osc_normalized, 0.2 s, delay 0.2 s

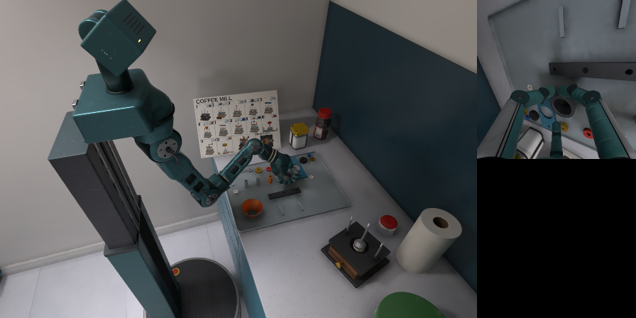R 557 127 67, 44 -3 -90, -74 55 -38, 52, tips 0 -12 152, 11 6 153, -68 39 153. Base. Camera 191 -666 991, 13 72 -68, 98 -21 -4

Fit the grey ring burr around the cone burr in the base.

[0.000, 0.000, 0.000, 0.000, 0.000, 0.000, 0.30, 0.000, 0.000, 0.000, 0.000, 0.000, 0.000, 0.000, 0.000, 0.000, 0.000, 0.000, 0.000]
